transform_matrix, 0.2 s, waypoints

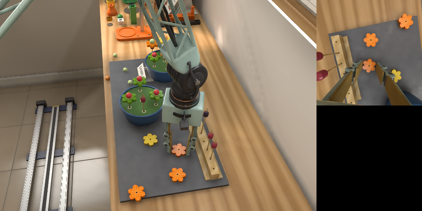R 713 218 837, 0 0 -100, -94 33 0, 54. Camera 534 -356 1648, 12 69 -71, 99 -17 1
matrix: -0.329 -0.944 -0.004 0.713 -0.944 0.329 -0.001 0.218 0.002 0.003 -1.000 0.837; gripper: 0.054

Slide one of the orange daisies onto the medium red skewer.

matrix: -0.329 -0.944 -0.002 0.713 -0.944 0.329 0.000 0.219 0.001 0.002 -1.000 0.837; gripper: 0.045
